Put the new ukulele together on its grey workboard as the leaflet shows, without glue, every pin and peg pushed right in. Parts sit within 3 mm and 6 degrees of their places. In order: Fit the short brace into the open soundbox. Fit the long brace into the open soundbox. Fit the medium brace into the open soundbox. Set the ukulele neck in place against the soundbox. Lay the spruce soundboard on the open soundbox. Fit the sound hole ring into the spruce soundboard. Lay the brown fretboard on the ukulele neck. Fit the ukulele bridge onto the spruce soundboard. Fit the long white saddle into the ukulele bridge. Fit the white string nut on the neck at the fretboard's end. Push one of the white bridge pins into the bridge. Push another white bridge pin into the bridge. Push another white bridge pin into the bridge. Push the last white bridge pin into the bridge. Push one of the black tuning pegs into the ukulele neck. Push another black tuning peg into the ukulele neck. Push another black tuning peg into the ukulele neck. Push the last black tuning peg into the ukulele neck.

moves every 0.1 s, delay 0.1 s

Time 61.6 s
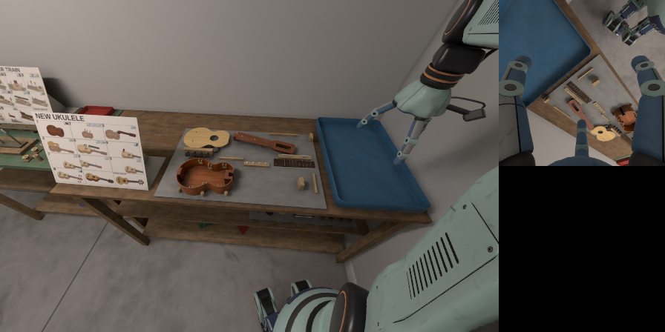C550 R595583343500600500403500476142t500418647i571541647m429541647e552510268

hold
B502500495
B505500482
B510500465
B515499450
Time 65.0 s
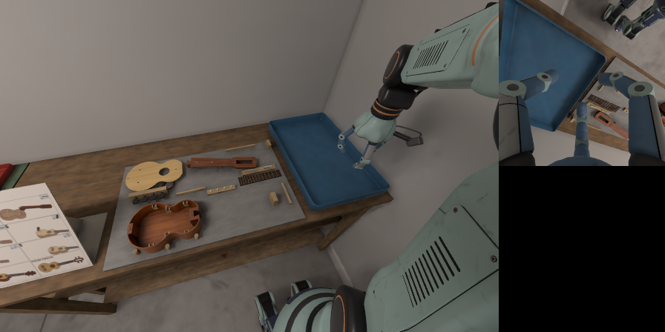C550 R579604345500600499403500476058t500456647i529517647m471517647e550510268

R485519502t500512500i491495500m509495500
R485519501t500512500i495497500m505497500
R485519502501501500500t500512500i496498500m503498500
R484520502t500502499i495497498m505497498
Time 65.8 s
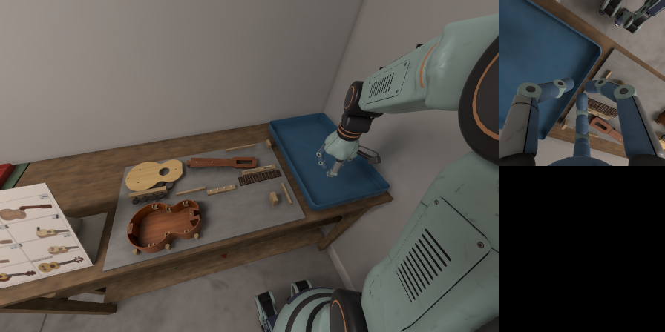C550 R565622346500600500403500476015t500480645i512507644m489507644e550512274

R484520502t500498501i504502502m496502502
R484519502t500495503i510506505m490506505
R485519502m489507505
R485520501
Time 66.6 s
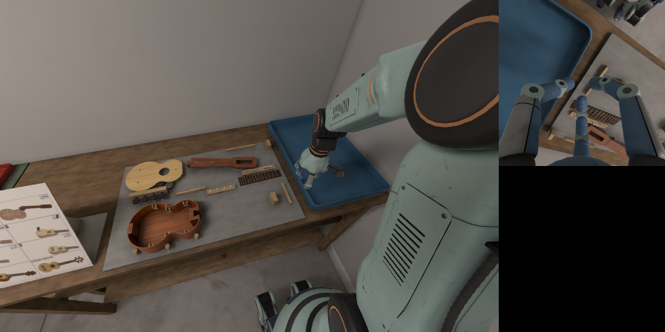C550 R551640348500600500403500476026t500479646i518510647m482511647e548516285

R485520502
R485519501
R485518501
R486516501
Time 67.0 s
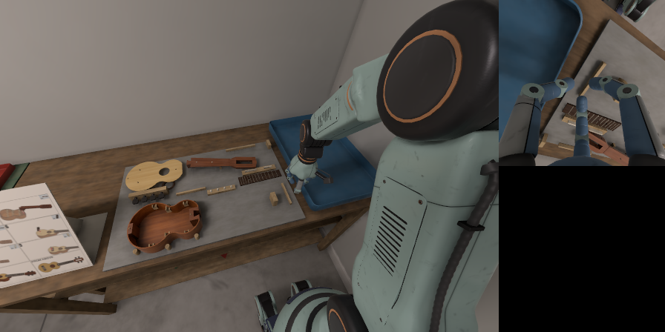C550 R544648349500600500403500476026t500479646i518510647m482511647e545519291

R488515501
R490513501
R492512501500501500500
R493509501
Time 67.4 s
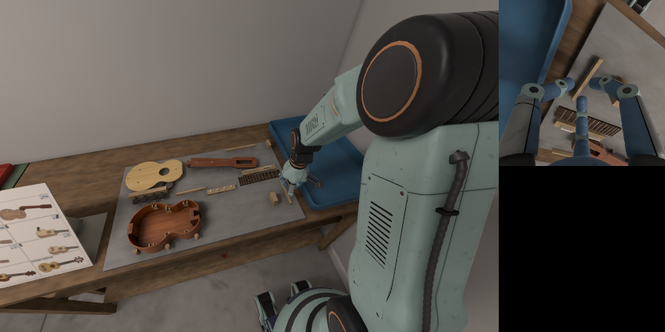C550 R540654349500600500403500477026t500479646i518510647m482511647e543522296

R494507501
R496505501
R497503500
R498502500
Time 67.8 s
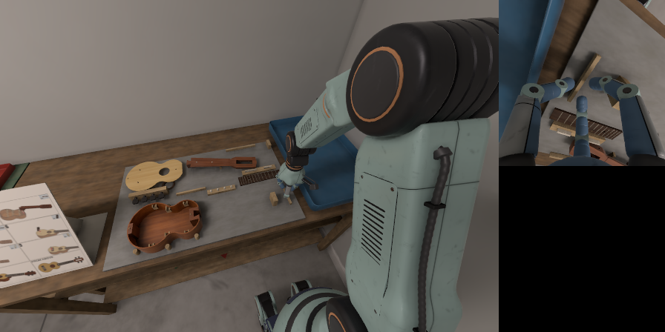C550 R538657349500600500403500477026t500479646i518510647m482511647e542523297

hold
hold
hold
R500505499
R500511498501499500500
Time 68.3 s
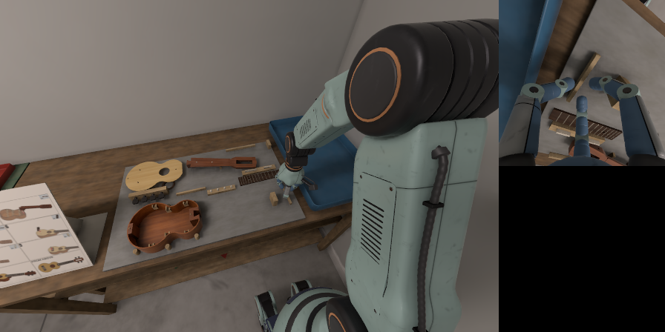C550 R537657349500600500403500477026t500479646i518510647m482511647e542523298

R500512498
R500509500500500500500
hold
R500501500
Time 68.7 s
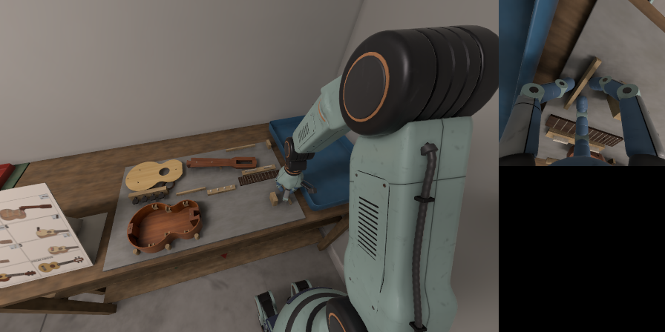C550 R537662349500600500403500477026t500479646i518510647m482511647e542526300

hold
hold
Rt500505500i495497500m504498500
hold
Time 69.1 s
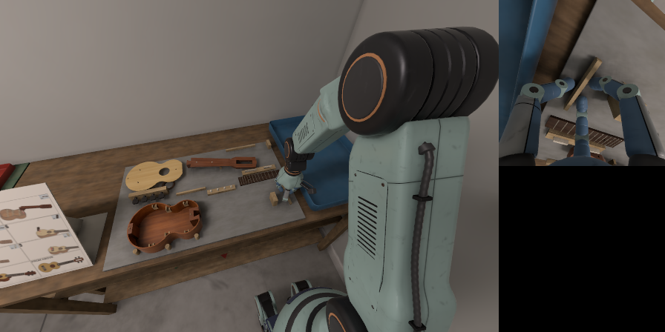C550 R537662349500600500403500477026t500479646i518510647m482511647e542525300

Rt500505500i495497500m504498500
Rt500505500i495497500m504497500
Rt500504500i495497500m504497500
Rt500499500i497498500m505497500
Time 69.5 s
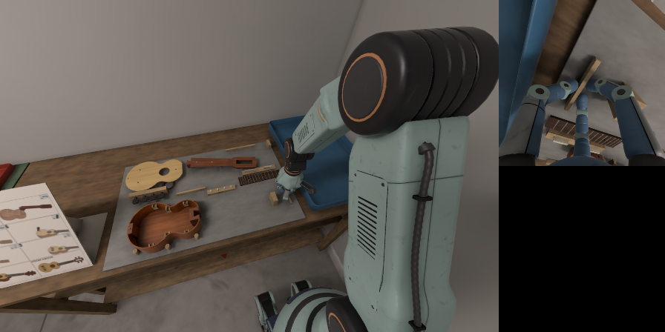C550 R537662349500600500403500477014t500486647i512507647m487508647e542525300

Ri500500499m505497499
Rm505497499
Rt500501500m505497500
Rt500502499i498498499m501499499
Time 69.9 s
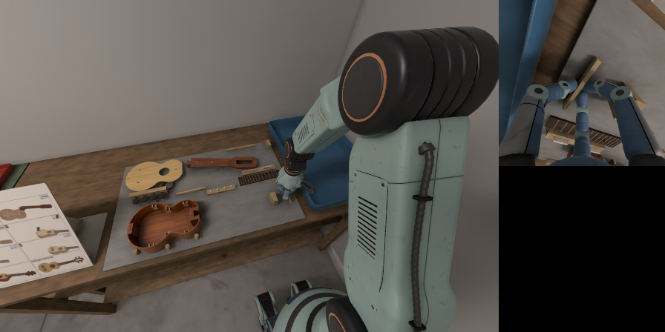C550 R537662349500600500403500477010t500484647i511507646m492506647e542525300

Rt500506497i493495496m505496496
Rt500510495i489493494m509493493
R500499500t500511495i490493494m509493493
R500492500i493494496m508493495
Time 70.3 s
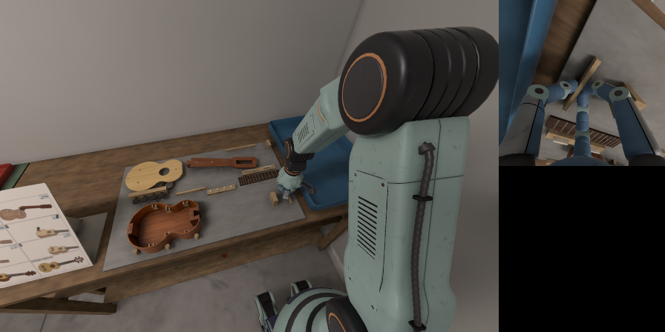C550 R537661349500600500403500477004t500485646i507505645m494505645e542525300

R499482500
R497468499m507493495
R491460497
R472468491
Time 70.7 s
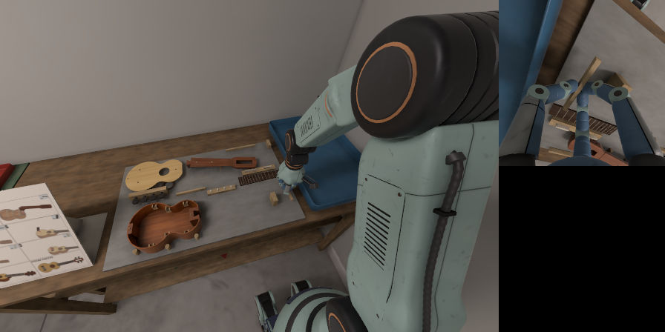C550 R535649348500600501403500477004t500485646i507505645m494505645e542519291

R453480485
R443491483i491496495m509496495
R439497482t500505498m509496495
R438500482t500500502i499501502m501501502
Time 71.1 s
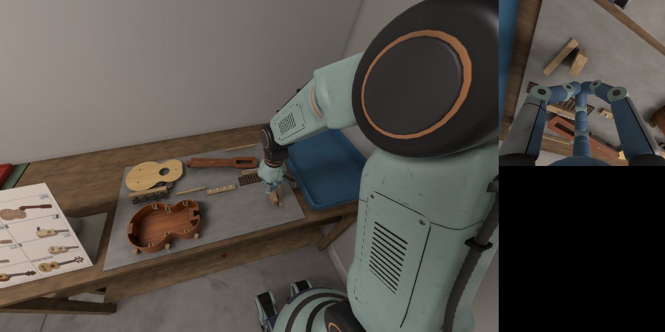C550 R512643342501600501403501477000t500490644i506502644m494502644e536517285

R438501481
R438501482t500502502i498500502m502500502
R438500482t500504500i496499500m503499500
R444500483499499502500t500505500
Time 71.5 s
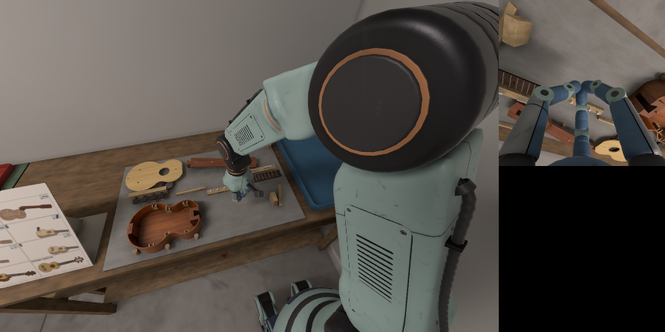C550 R485643334501600501403502477000t500491647i507503648m493503648e526520285

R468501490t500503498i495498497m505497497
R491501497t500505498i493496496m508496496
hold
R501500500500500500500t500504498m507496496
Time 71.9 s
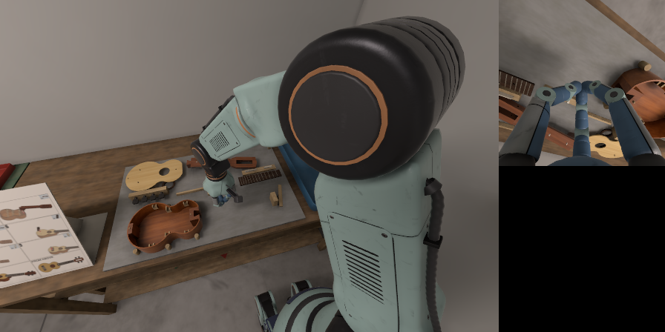C550 R477643331500600500403500476000t500492647i506503647m494503648e522521285

R501500500500502500500t500491502i506504502m494504501
R502501501500505500500t500464505i533519505m467519505
R504501502500508500500t500447502i552531500m447531500
R505501502500510500500t500451497i544526498m456526498
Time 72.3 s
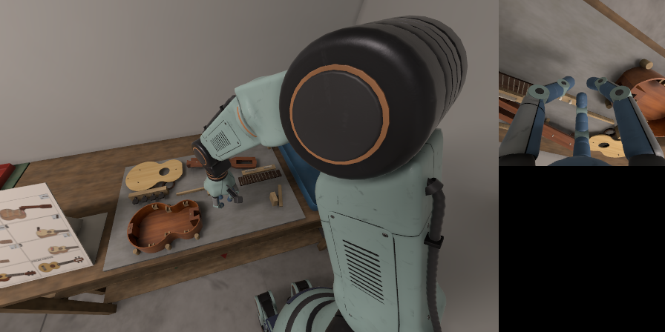C550 R478643331500600500402500483063t500459652i533519652m467519653e523521285

R506501502500513500500t500470495i529517494m471517494
R507502503500516500500t500485496m487508496
R509502504500520500500
R510502504500523501500
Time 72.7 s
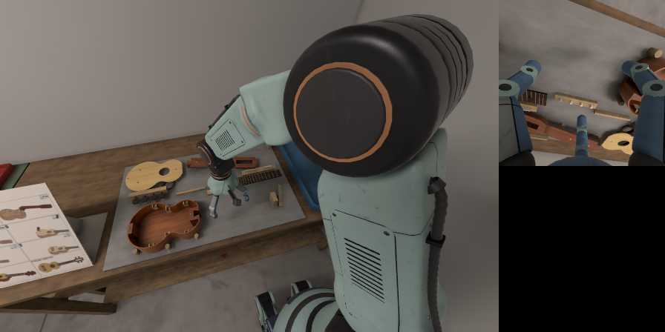C550 R481644332500600500400500503125t500428647i561535647m439535647e523520286

R511502504500523501500t500500499
R512502504500524500500t500501500
R511502504500525500500
R511502505500525500500
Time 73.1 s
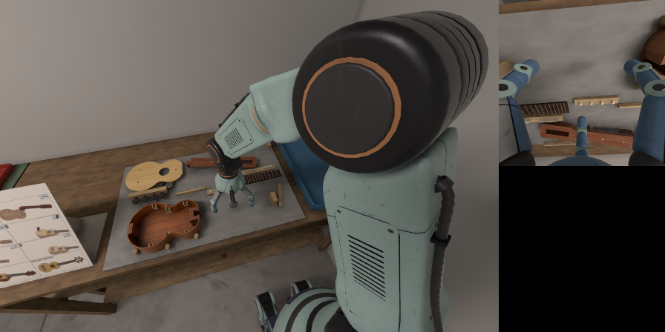C550 R486645334499600500410499543128t500428646i562536646m438536647e526520286

R512502505500525500500
R512502505500525501500
R512502505500525501500
R511502504499525500500
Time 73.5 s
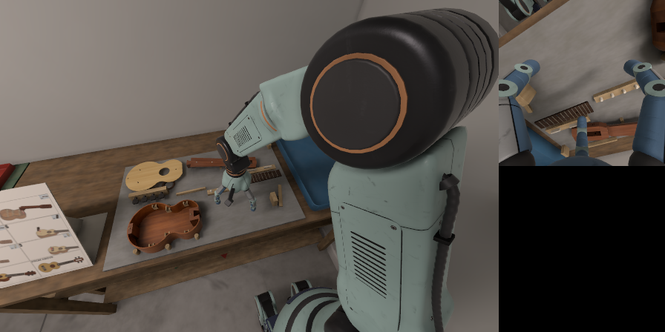C550 R491646337499600501433499574128t500428646i562536646m438536647e528520287

R511502504499524500500
R512502505500525500500
R512502505500525500500
R511502504500524500500
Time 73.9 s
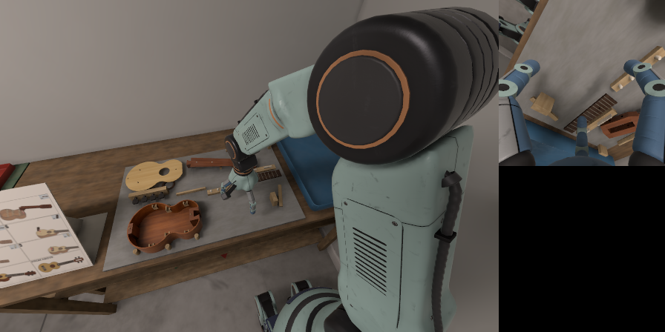C550 R496647338499600500461499592128t500428646i562536646m438536647e529520287

R511502504500524500500
R512502505500525501500
R512502505499525501500
R512502504499525500500
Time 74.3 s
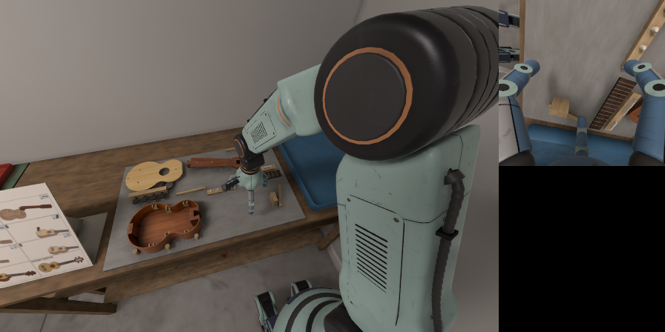C550 R501648340498600500498500600128t500428646i562536646m438536647e531520288

R511502504500524500500
R511502504500524500500
R511502505499525500500
R511502505499525500500
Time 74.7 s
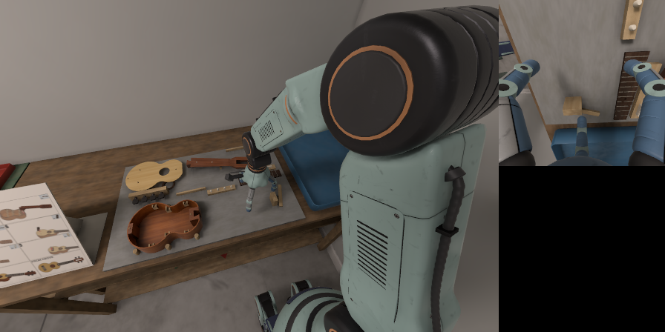C550 R506648342498600500536501593128t500428646i562536646m438536647e532520289

R512502505500525500500
R512502504500525500500
R511502504500524501500
R511502504499525501500
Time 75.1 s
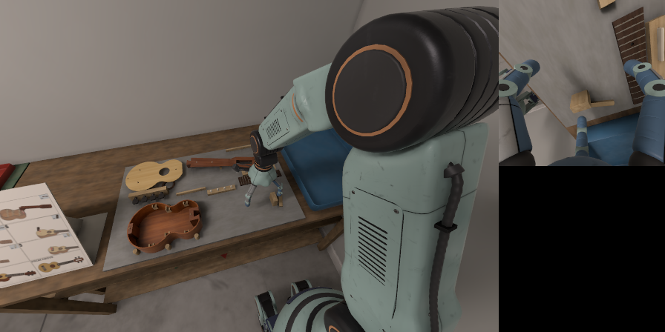C550 R512649344497600500572502570128t500428646i562536646m438536647e535520291

R512502505499525500500
R512502505499525500500
R511502504499524500500
R511502504500524500500
